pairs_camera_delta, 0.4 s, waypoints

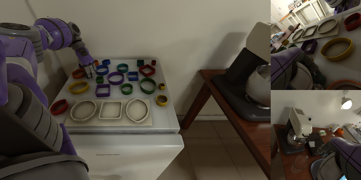R 408 -18 -17, 0 71 71, 76 -46 46, 96, tips 15 -12 123, 21 106 124, 4 106 125, -13 107 122. L -257 -87 628, 0 71 70, -68 -51 52, 18, tips 15 -29 125, 24 -63 125, 6 -61 126, -10 -40 66. Base. Head 50 45. Camera 401, 0 -71 -70

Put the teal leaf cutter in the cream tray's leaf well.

R: position x=+0 y=+0 z=+0 | L: position x=+0 y=-11 z=-10 rotation rx=+0.0 ry=-0.1 rz=+0.0 grip=-17 thumb thumb_x=+1 thumb_y=-12 thumb_z=-3 index index_x=+0 index_y=+5 index_z=-1 middle middle_x=+0 middle_y=+2 middle_z=-1 ring ring_x=+0 ring_y=+0 ring_z=-4 | base forward=+0 left=+0 turn_left=+0.0 | head pan=-0.1 tilt=-0.1
